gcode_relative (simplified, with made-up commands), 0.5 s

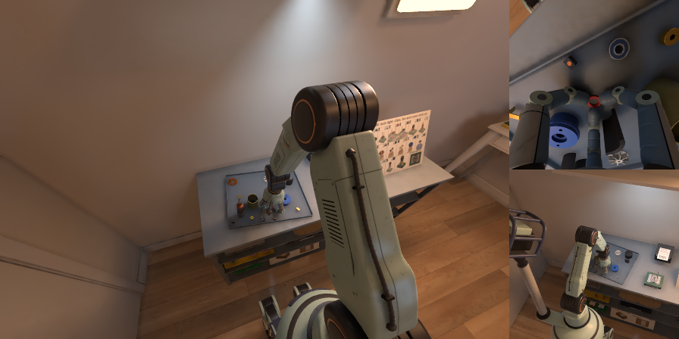R 408 -10 803, 1 0 -100, 89 45 1, 17, tips 0 -16 133, 14 8 133, -14 8 133. Base. Camera 48 187 1515, 64 -20 -74, -30 -95 0

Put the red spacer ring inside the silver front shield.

G91 G1 X0.2 Y0.1 Z11.2 A0.0 B0.0 C0.0 S1.0
M100 (thumb) 0.0 1.1 -1.9
M100 (index) -2.6 -1.4 -2.7
M100 (middle) 2.8 -1.1 -2.7
